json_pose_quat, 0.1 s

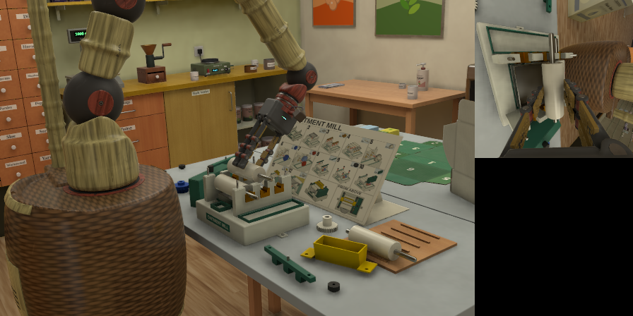R 401 -17 860, -66 -6 -75, -74 -7 67, 42. Base. Camera -219 -1152 1254, 44 85 -28, 88 -47 -6
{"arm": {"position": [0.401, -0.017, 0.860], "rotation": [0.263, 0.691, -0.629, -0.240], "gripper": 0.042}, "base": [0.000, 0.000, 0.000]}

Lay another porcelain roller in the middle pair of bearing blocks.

{"arm": {"position": [0.402, -0.017, 0.859], "rotation": [0.264, 0.691, -0.629, -0.241], "gripper": 0.031}}
